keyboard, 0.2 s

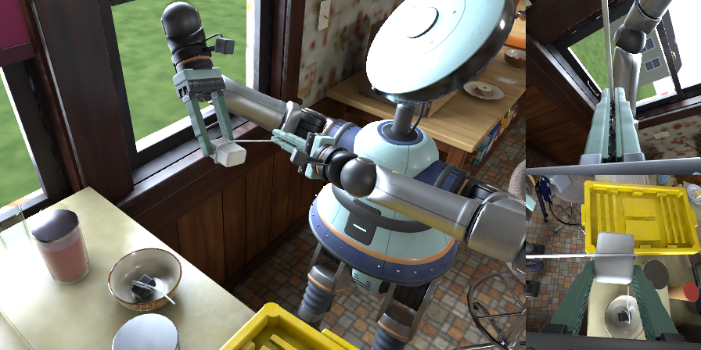R -65 439 644, 31 75 -58, -68 -25 -69, 44. L 46 502 778, -59 16 79, 20 -92 34, 3. Camera 792, 2 61 79, 100 -3 0

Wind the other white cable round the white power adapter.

R> d7 r7 w7 x10 L> a2 f21 s8 k7 e2 j9 z3
